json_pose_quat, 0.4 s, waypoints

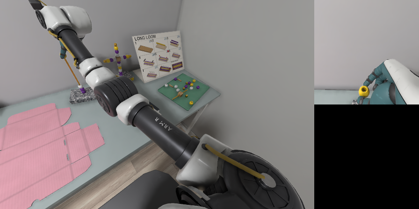R 797 -1 276, 15 57 -81, 97 -26 0, 11, tips 15 28 125, 15 65 126, 6 43 73, -10 40 65, -22 39 59. Base. Head -35 41. Camera 135 -50 534, 50 -44 -75, -57 -81 9
{"arm": {"position": [0.797, -0.001, 0.276], "rotation": [0.190, -0.753, -0.580, -0.247], "gripper": 0.011, "thumb": [0.015, 0.028, 0.125], "index": [0.015, 0.065, 0.126], "middle": [0.006, 0.043, 0.073], "ring": [-0.010, 0.040, 0.065], "little": [-0.022, 0.039, 0.059]}, "base": [0.000, 0.000, 0.000], "head": [-0.619, 0.721]}

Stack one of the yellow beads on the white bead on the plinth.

{"arm": {"position": [0.798, 0.000, 0.160], "rotation": [0.190, -0.753, -0.579, -0.248], "gripper": 0.009, "thumb": [0.015, 0.030, 0.124], "index": [0.015, 0.063, 0.125], "middle": [0.006, 0.044, 0.073], "little": [-0.021, 0.039, 0.059]}, "head": [-0.621, 0.722]}
